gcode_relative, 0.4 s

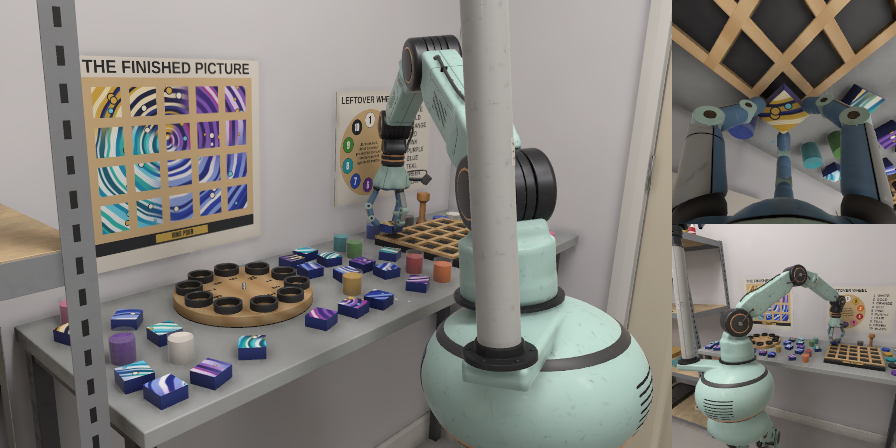R 396 -477 912, -1 2 -100, -3 100 2, 49, tips 0 -32 146, 27 16 146, -29 16 146. Base. Camera -272 890 1297, 50 -83 -25, -85 -52 2

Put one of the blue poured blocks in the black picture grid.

G91 G1 X0.8 Y-0.9 Z-1.3 A-0.2 B0.0 C0.0 S34.1
M100 (middle) 0.9 -0.6 -0.4
